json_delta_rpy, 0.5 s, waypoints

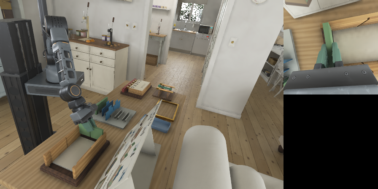R 392 -448 94, 51 -20 -84, -36 -93 0, 12. Base. Camera 560 -1070 615, 7 89 -46, 99 -2 11

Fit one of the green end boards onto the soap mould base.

{"arm": {"position": {"x": -0.3, "y": 0.0, "z": -12.9}, "grip": 0.00}, "base": {"forward": 0.3, "left": 0.0, "turn_left": 0.0}}
